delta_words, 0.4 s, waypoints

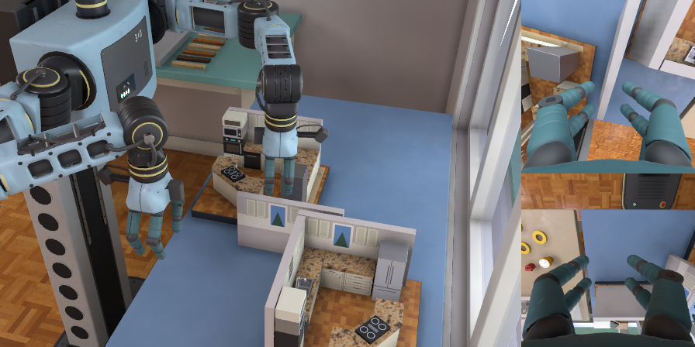R -176 667 739, 0 100 0, 26 0 96, 50, tips 19 -33 131, 19 33 131, -19 33 131, -19 -33 131. L 34 706 947, -1 100 1, -4 1 -100, 36, tips 18 26 131, 19 -26 131, -19 -26 131, -19 26 131. Base. Camera 894, 0 59 81, 100 0 0

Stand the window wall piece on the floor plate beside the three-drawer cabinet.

R away 1 open 1t500500500r500500500 L right 2 down 71 near 2 tipnear 1t500500500i500500500m500500500r500500500 B500500500
